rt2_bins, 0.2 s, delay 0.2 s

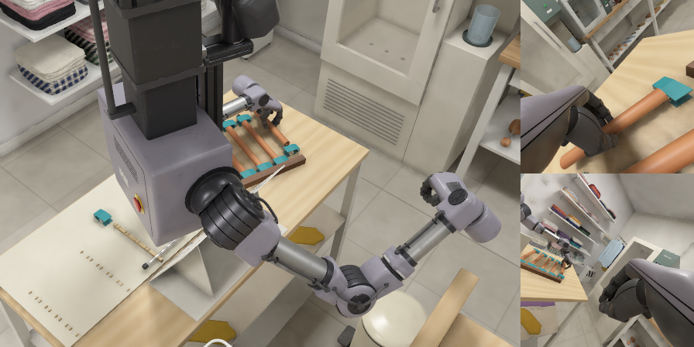R 602 -249 1142, 17 47 -87, 30 81 50, 0, tips 15 41 124, 21 51 125, 5 49 125, -12 41 60, -27 39 55. L 591 451 834, 0 0 -100, -100 -1 0, 18, tips 15 -30 124, 22 -63 125, 5 -63 125, -12 -43 56, -28 -40 50. Base. Camera -322 -826 2231, 39 56 -73, 85 -52 5

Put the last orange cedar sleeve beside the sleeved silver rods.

0 128 128 128 128 128 128 255 128 128 128 128 128 128 128 128 128 128 128 128 128 128 128 128 121 124 128 128 127 248 128 128 128 128 128 128 128 128 128 128 128 128 128 128 128 128 128 128
